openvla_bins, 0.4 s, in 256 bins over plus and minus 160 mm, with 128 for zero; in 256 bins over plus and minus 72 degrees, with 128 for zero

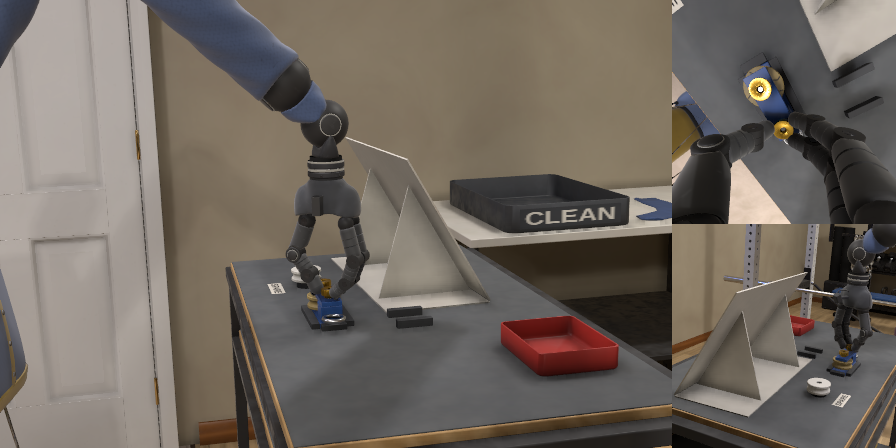R -10 98 1439, 3 98 19, 93 4 -35, 17, tips 0 -24 176, 15 15 178, -15 16 178. Camera 464, -3 -98 -20

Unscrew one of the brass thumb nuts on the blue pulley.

128 128 128 128 125 128 3 128 128 128 128 129 128 128 128 128
